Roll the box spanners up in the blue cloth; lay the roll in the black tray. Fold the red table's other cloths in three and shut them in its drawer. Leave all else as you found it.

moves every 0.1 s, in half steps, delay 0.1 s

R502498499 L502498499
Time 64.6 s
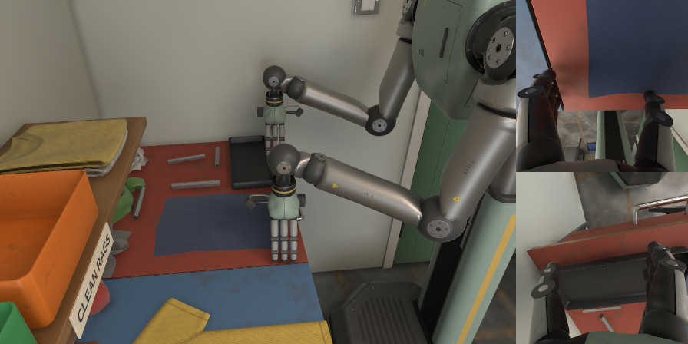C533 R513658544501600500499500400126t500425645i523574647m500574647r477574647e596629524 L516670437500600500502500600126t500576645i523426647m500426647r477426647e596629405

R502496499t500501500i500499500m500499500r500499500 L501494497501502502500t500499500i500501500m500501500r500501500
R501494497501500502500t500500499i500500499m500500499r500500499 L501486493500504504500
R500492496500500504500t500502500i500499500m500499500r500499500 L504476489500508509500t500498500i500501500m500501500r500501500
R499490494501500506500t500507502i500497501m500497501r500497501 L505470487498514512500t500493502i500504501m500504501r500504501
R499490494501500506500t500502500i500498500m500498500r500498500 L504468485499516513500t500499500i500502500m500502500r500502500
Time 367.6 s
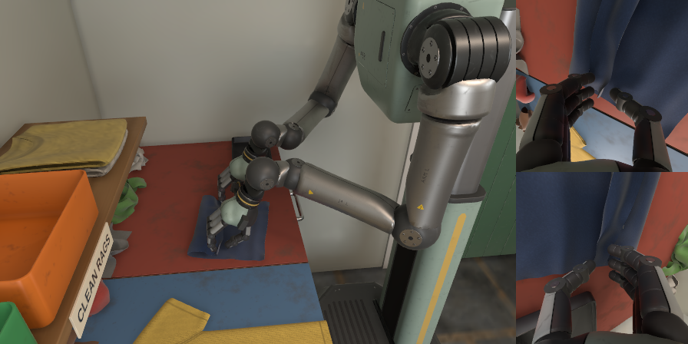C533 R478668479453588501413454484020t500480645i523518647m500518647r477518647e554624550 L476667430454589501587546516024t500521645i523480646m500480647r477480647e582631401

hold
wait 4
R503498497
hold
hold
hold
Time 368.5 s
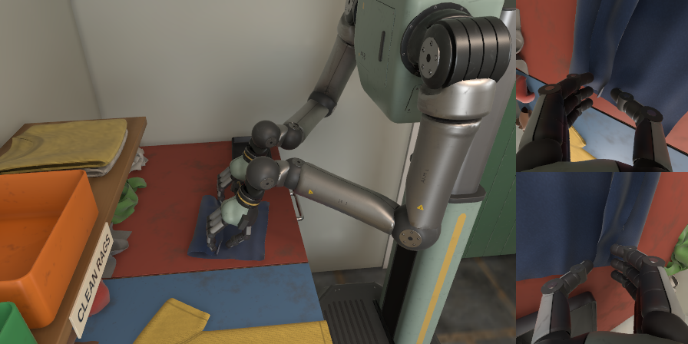C533 R478668478453588501413454484026t500477645i523521647m500521647r477521647e554624550 L476667430454589501587546516026t500522645i523479646m500479647r477479647e582631401

R504490501499498498500r500501500 L504488499497502499500t500501500i500499500m500499500r500499500
R507484502499496498500t500499500i500501500m500501500 L508480497495504497500t500502500i500498500r500498500
R509478501501494496500t500498500i500502500m500502500r500502500 L509474497492506494500t500503500m500498500
R509476501500494494500t500499500i500501500m500501500r500501500 L511474496491508490500t500502500
R511476501499492492500t500498500i500502500m500502500r500502500 L513476496491512490500t500502500i500498500m500498500r500498500
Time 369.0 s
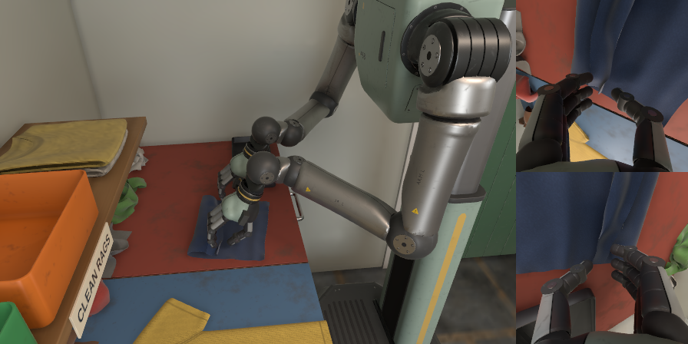C533 R479665479455589499412456482027t500477645i523522647m500522647r477522647e555624550 L478664430455590499589544512028t500524645i523478646m500478647r477478647e575629391

R513478502501490491500 L516480497491518490500
R515480501504486492500 L516486499491522490500r500499500
R516488499504484494500 L515490499493524492500
R516494499506482494500 L515494499493526492500
R515496499506480494500 L515498499493524492500e505502509
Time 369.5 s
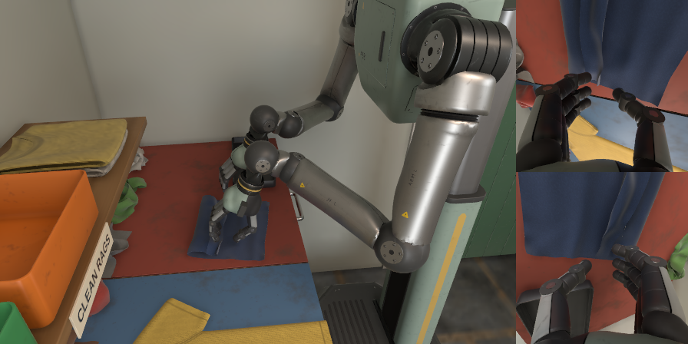C533 R482660479462592496412463471031t500475645i523523647m500524647r477523647e559626547 L481660429463593498593537493032t500525645i523476647m500476647r477476647e568626382

R516498497506480494500 L512498498493524492500e503502508
R518498496506482494500 L514498497493526492500e504504507
R516496499508482493500 L515498499494526494500e504502505
R516496497508480493500 L515496499494524494500e504502505
R516498497506480492500 L514498497493524492500
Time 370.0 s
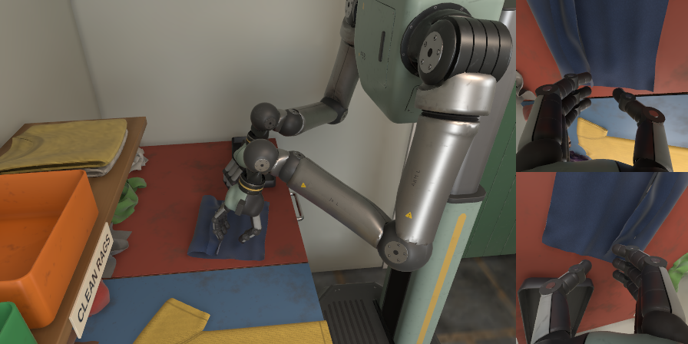C533 R487659478470595496417472451031t500475645i523524647m500524647r477524647e562627543 L485659429470595500590529466032t500526645i523476647m500476647r477476647e570627384

R516498499506482492500e503504489 L514498497493526492500
R518498498506482494500 L515498499491526492500
R516498499506480494500 L513498500491524492500
R516498497506480492500 L513498500493524492500
R518498496506482492500 L515496499494526494500
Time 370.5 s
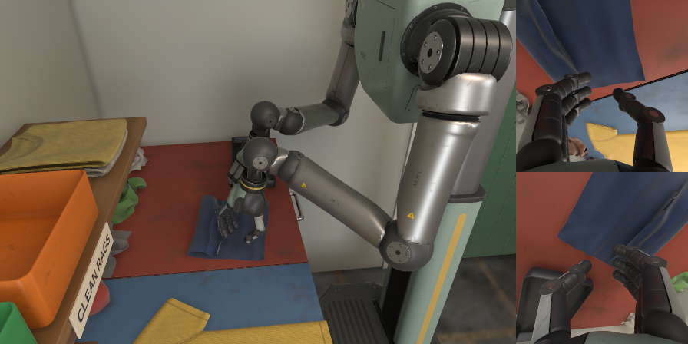C533 R491659478476597496425479437031t500475645i523524647m500524647r477524647e563628541 L488659429477597500582519446032t500526645i523476647m500476647r477476647e570627384

R518498496508482493500 L515498499494526494500
R516498497508480493500 L514500497493526492500
R514500497504480494500 L513502500496526493500
R514504497503480495500 L511502503496526495500
R514504497503480495500 L513504502496526495500
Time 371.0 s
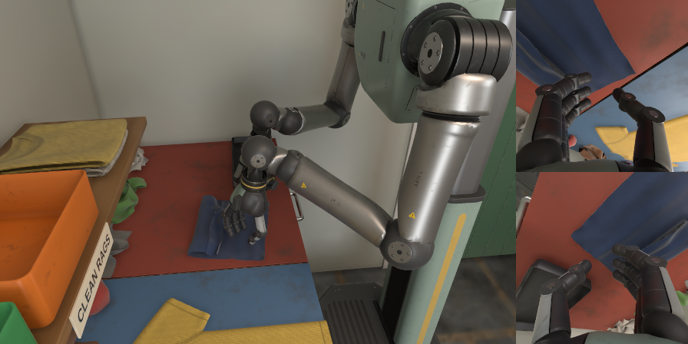C533 R495659477483599498438488422031t500475645i523524647m500524647r477524647e564629538 L492659428483599500565511425032t500526645i523476647m500476647r477476647e572628386

R511506496503480495500 L513506500498526494500
R511506494503478495500 L511506501498526494500
R511506496503478495500 L511506503498526494500
R511506496503480495500 L511506501498526494500
R511506496503480495500 L511506501498528494500e503502508
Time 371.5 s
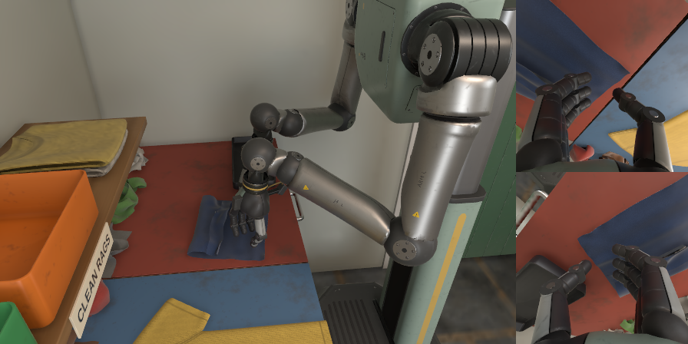C533 R498661475488599498453492412031t500475645i523524647m500524647r477524647e567630535 L494661429488599501547506412032t500526645i523476647m500476647r477476647e575629389

R511506496503480495500 L511506503498528494500
R511506496503480495500 L511506503496526495500
R511506496503480495500 L511506503496526495500
R513506496503480495500 L511506501498526494500
R513506496503480495500 L511506501498526494500
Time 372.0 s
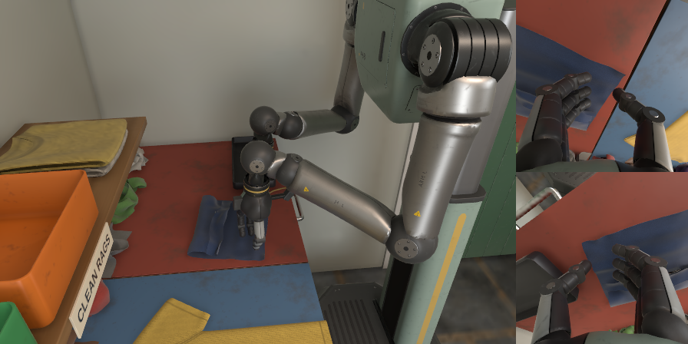C533 R500663474494600498471497404031t500475645i523524647m500524647r477524647e569630532 L497663429494600501524502403032t500526645i523476647m500476647r477476647e576629391

R511506496502480493500 L511506503498526494500
R509506497503480495500 L511506503498526494500
R509506497501480496500 L509506501499524496500
R509504497501486497500 L507504502499518496500
R508502497501490497500 L507502502499512498500
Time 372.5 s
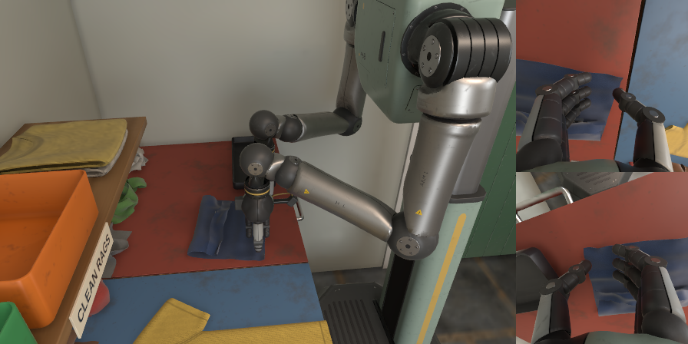C533 R503665473499600499489499401031t500475645i523524647m500524647r477524647e571631529 L500665429499600500499500400032t500526645i523476647m500476647r477476647e577630394

L504500501500506500500
hold
hold
R502502499 L502500499
R502504499 L503504501
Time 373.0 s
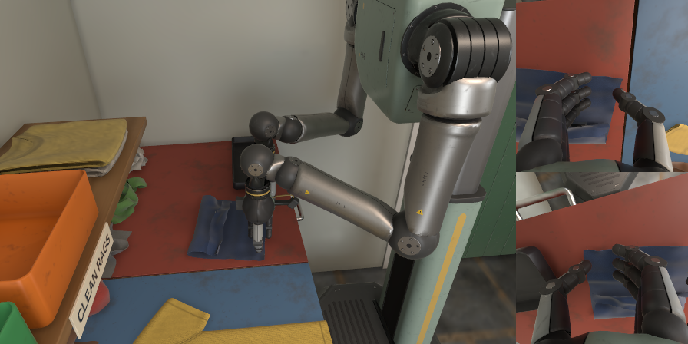C533 R504666473500600500494500400031t500475645i523524647m500524647r477524647e571631528 L500666429500600500494500400032t500526645i523476647m500476647r477476647e578630394

R503506501 L504506501
R503508501498500501500 L505508503
R504510501 L505508503502500499500
R504510499 L505510503
R503510501498500501500 L504510501
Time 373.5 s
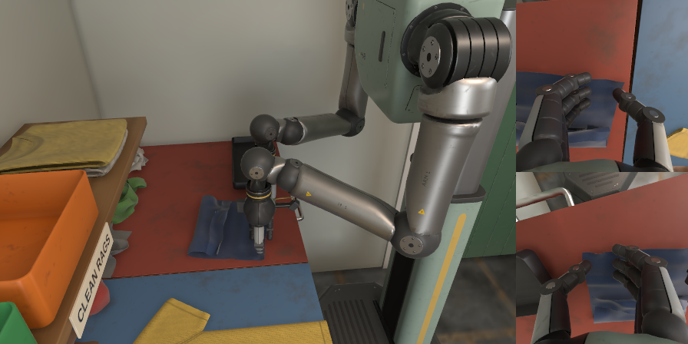C533 R504668473500600499494499400031t500475645i523524647m500524647r477524647e573631528 L501668430500600501494501400032t500526645i523476647m500476647r477476647e579630395

R503510501 L504510501
R503508501 L505508503503500501500
R503508501 L505508503
R503508501498500501500 L504506501
R502506499 L504504501
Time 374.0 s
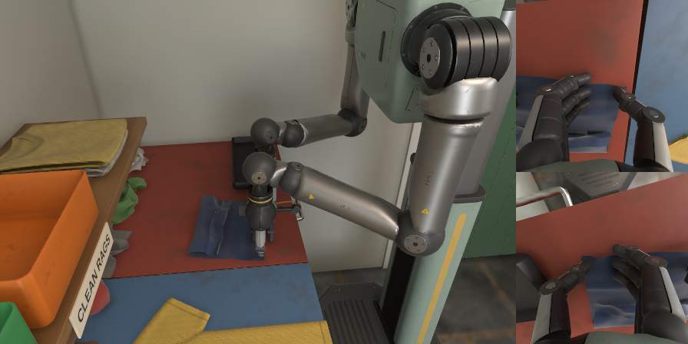C533 R504671473500600498494498400031t500475645i523524647m500524647r477524647e574631528 L502671430500600502494502400032t500526645i523476647m500476647r477476647e582631397

R502502499 L503502501
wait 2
Rt500499500
hold
L502502499
R502502499 L502504499
L503506501
R503504501t500499500
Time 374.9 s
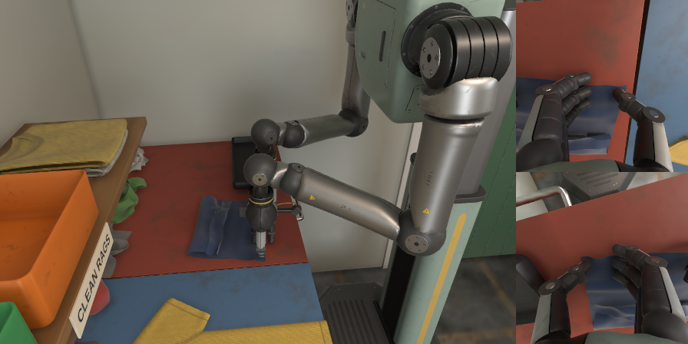C533 R505671473500600498494498400031t500474645i523524647m500524647r477524647e575631528 L502672430500600502494502400031t500525645i523476647m500476647r477476647e582631397

hold
L502504499
R502502499
hold
R502504499 Lt500501501
Rt500500501i500498500m500498500r500498500 Lt500500501i500502500m500502500r500502500
Rt500502500i500497499m500498499 L503504501t500497500
R501502497t500508498i500494498m500495498r500495498 L501506504t500491498i500505499m500506499r500506499
Rt500515496i500491498m500492498r500492498 L502506506t500484495i500508498m500509498r500509498
R501502496t500516495i500491498m500491498r500491498 L504504505t500483494i500509497m500509497r500509497
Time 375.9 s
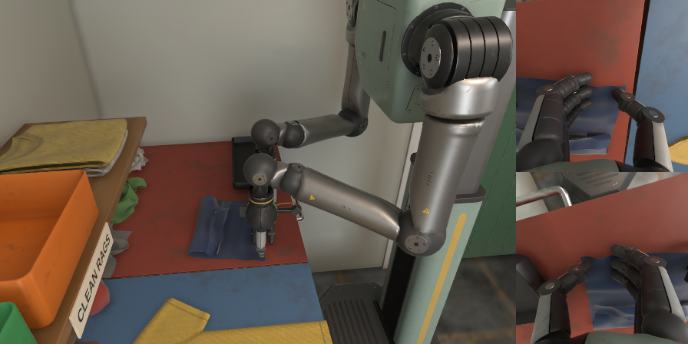C533 R504671473500600498494498400028t500476644i523521646m500521646r477521647e575631528 L502672430500600501494501400027t500523644i523478646m500478647r477478647e582631396

R501502497t500513495i500493498m500492498r500493498 L503502503t500487495i500508498m500508498r500508498
R503500497t500509497i500494499m500493499r500493499 L503502503502500499500t500491497i500506499m500506499r500506499
R503500497t500506498i500495499m500494499r500495499 L503502503t500495499i500504500
R501502497r500496500 L503502503t500496500i500504500m500505500r500504500
R501504497t500504499i500496499m500495499r500496499 L501504504t500496500i500504500r500504500
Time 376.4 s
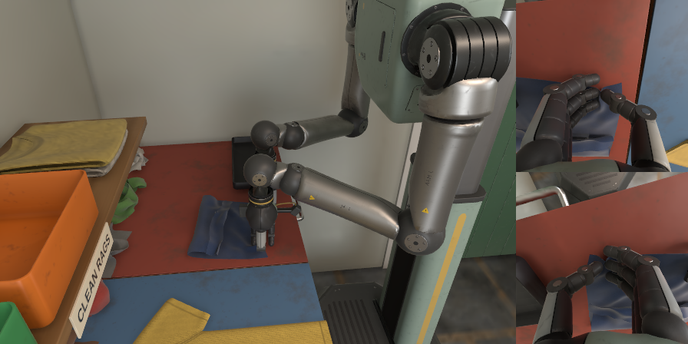C533 R504672472500600497494497400001t500493639i523510644m500512644r477511644e575631527 L502672431500600503494503400001t500507639i523488644m500488644r477489644e582631398

R501504497t500504500 L501504504t500495499m500505499r500504499
R501504497i500497500m500495500r500497500 L501506504i500503499m500506499r500504499
R501504497m500495499 L501506504t500494498i500503500r500504499
R501504496t500505499i500498500m500494499r500498500 L503504503
R501504496i500497500m500493499r500497500 L503504503i500502500m500507499
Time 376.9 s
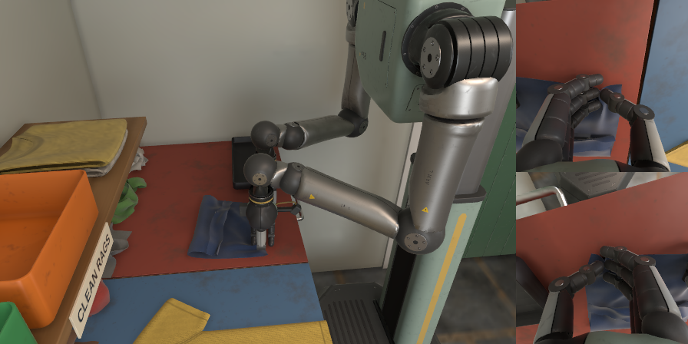C533 R504672471500600497494497400000t500494640i523506644m500510645r477507644e574631527 L502672432500600503494503400000t500506640i523493644m500489645r477492644e582631398

R501504496t500506498 L501506504t500493498r500503500
Rt500506498 L501506504i500502499m500508498
R503504497t500507498i500498500m500492498r500498500 L503504503
Rr500498499 Lt500492497r500503499
Rt500508497i500498499 Li500501500m500509497
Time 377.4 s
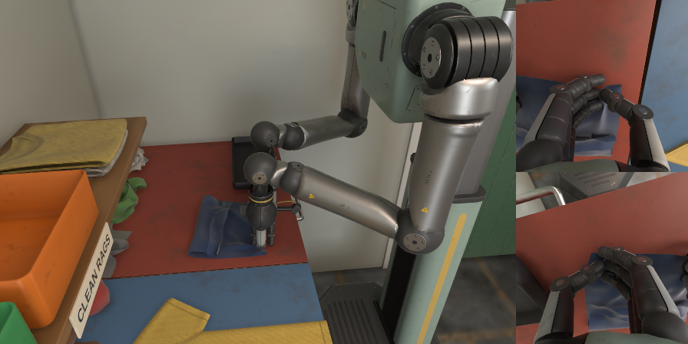C533 R504672470500600497494497400000t500495641i523503644m500510646r477504644e574631526 L502672433500600503494503400000t500505641i523496643m500489646r477495644e582631398

R503504501m500491497r500498499 Li500501500
Ri500498500
Li500501500
Rm500490497 Lt500492496r500503499
R501498502t500508497 L503500501498500501500
R501492502503500501500 L501494502m500510497
R498484501503502503500m500489496r500499500 L498486501497500503500
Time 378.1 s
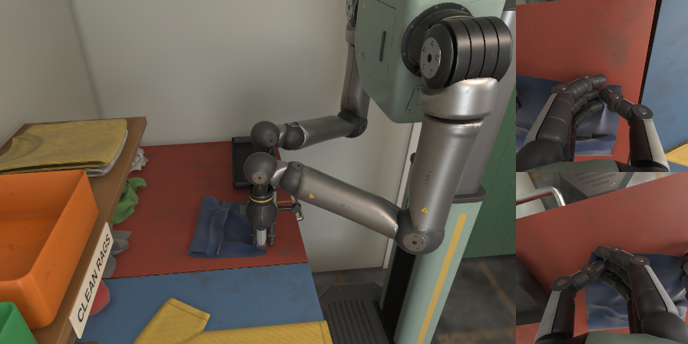C533 R504671470500600497494497400000t500496641i523500643m500511646r477502643e574631526 L502672433500600502494502400000t500505641i523497643m500488646r477496644e582631397

R496478499504502505500t500507497i500499500m500488496 L498478501
R496474499504500505500i500498500r500498501 L498474501497502505500t500492496i500501500
R496472499502500506500t500505497m500490496r500498500 L494474500497500505500
R492472501500500506500t500506498m500489496r500498500 L492474501498500507500
R492480501t500506497i500498499m500488495r500498499 L494480500m500511497
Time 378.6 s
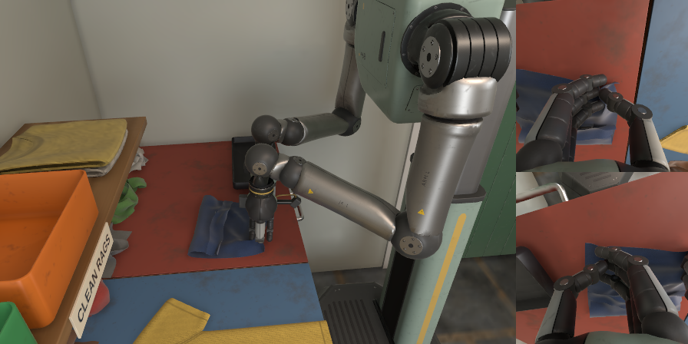C533 R503666470495600500493500400000t500500640i523499644m500509647r477500643e569631529 L501667433496600500493500400000t500504641i523498643m500488646r477497643e579630394

R498490501501500502500 L498490501t500492496
R500496500t500506497m500487495 L500496500501500502500r500501500
Ri500499500r500499500 Lt500492496
Rt500503499i500501501m500489496r500501501 Li500501500r500501500
Rt500496502i500505503m500493498r500504503
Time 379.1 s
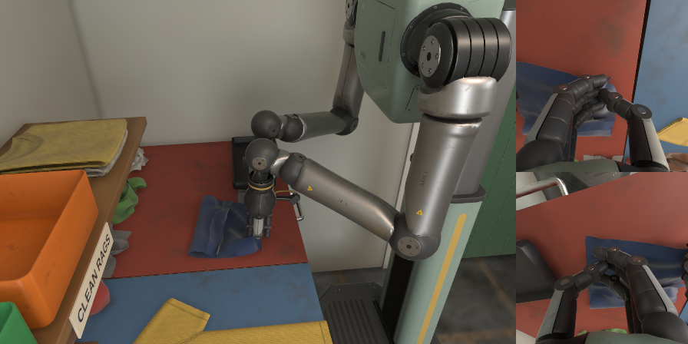C533 R501663470494600501493500400000t500500640i523497643m500510648r477498643e568630530 L500664433494600500493499400000t500504641i523498643m500488647r477498643e578630393

Rt500493503i500506503m500495498r500506503
Lt500492496m500512495r500501500
R504500499 L503500501
R504502499499500498500t500496502i500503501m500498499r500503501
R504504499t500495502i500504501m500500499r500504501 L503500501
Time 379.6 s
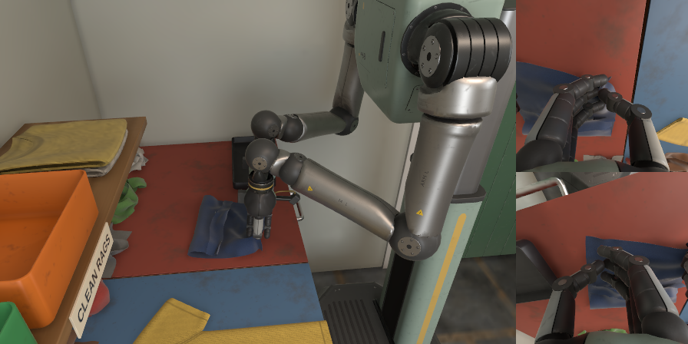C533 R501663470494600500493500400000t500494642i523503646m500509648r477504646e568630530 L500664433494600500493499400000t500503641i523499643m500488647r477499643e578630393

R504504499501500496500t500491502i500509501m500505500r500508501 L501502502
R506504498t500496501i500505500m500502499r500504500 L501502504
R504502499499500498500t500495501i500506500m500504500r500505500
R504504499499500498500t500498500i500502500m500501500r500502500 L503500501
R506504498499500496500t500495500i500505500m500504500r500505500 L503502501
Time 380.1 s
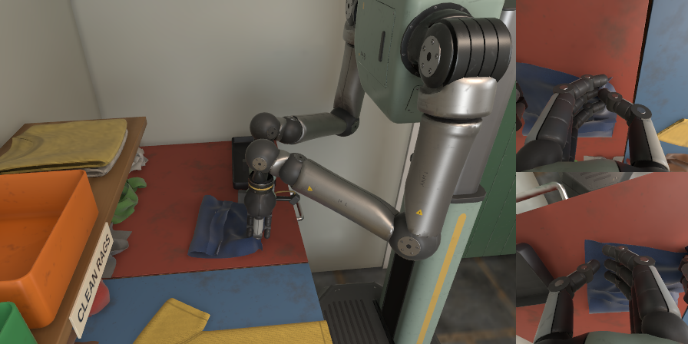C533 R502665470497600501493500400006t500488645i523510646m500511647r477510646e568631528 L500665434494600500493499400000t500503641i523499643m500488647r477499643e578630393

R506504498t500498500i500502500m500501500r500502500 L503502501
R506504498499500498500t500496500i500505500m500504500r500505500 L503502501
R506506498501498497500t500498500i500502500m500502500r500502500 L503502501
R506506498t500495500i500505500m500505500r500505500 L503502503
R505506496499500498500t500498500i500502500m500502500r500502500
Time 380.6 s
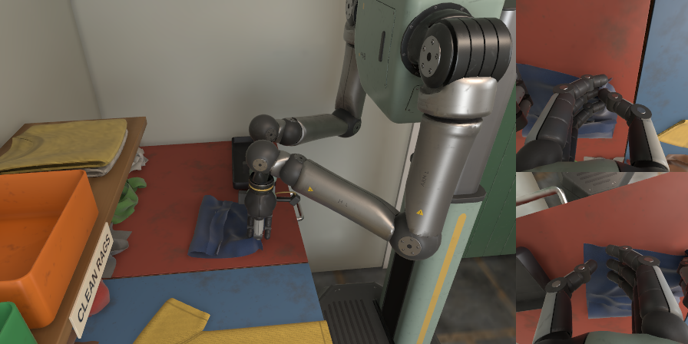C533 R503666469499600500493500400014t500483645i523515647m500515647r477515646e569631527 L500665434494600500493499400000t500503641i523499643m500488647r477499643e579630394

R505508496t500496500i500505500m500504500r500505500 L501502502
R505508496498500501500t500493500i500507500m500507500r500507500
R504508499t500492500i500507500m500507500r500507500 L503500501
R504510499t500494500 L503500503
R502510499m500503500r500503500 L503502503
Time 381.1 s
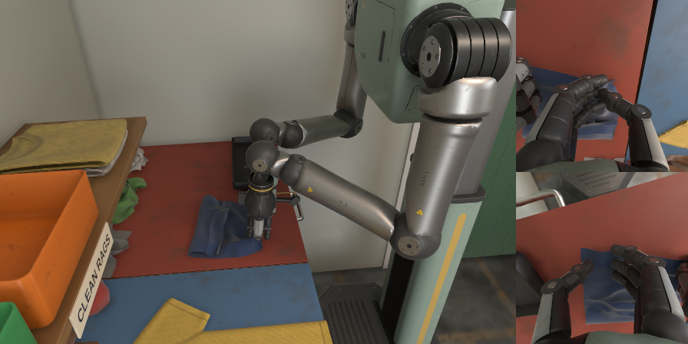C533 R504668468500600499494499400027t500477645i523522647m500522647r477522646e571631526 L500666434494600500493499400000t500503641i523499643m500488647r477499643e579630394

R502510499
R501508502
R503506501 L503500501
hold
hold
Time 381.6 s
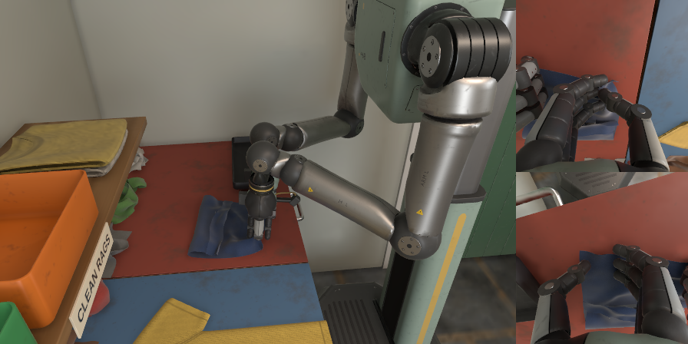C533 R504671468500600499494499400033t500474645i523524647m500525647r477525647e571631526 L500667435494600500493499400000t500503641i523499643m500488647r477499643e579630394

hold
R500500500
R500502500
R502504499
R503504501
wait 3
Rt500500501m500501500
hold
R503506501
hold
R502504499t500506498i500496499m500497499r500497499
Rt500512496i500493498m500493498r500493498
Rt500515495i500492498m500492498r500492498
